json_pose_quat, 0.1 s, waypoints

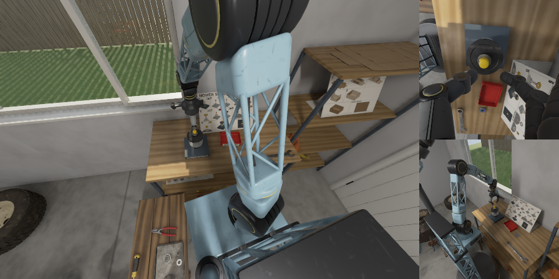R 587 78 253, 0 -1 -100, 99 -17 0, 40, tips 0 -33 176, 30 123 158, 0 31 178, -30 123 158. Camera 10 180 854, 57 -20 -80, -33 -94 0
{"arm": {"position": [0.587, 0.078, 0.253], "rotation": [0.003, 0.765, 0.644, -0.005], "gripper": 0.040, "thumb": [0.000, -0.033, 0.176], "index": [0.030, 0.123, 0.158], "middle": [0.000, 0.031, 0.178], "ring": [-0.030, 0.123, 0.158]}}

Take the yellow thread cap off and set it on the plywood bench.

{"arm": {"position": [0.588, 0.082, 0.251], "rotation": [0.001, 0.771, 0.637, -0.002], "index": [0.030, 0.125, 0.156], "middle": [0.000, 0.030, 0.179], "ring": [-0.030, 0.125, 0.156]}}
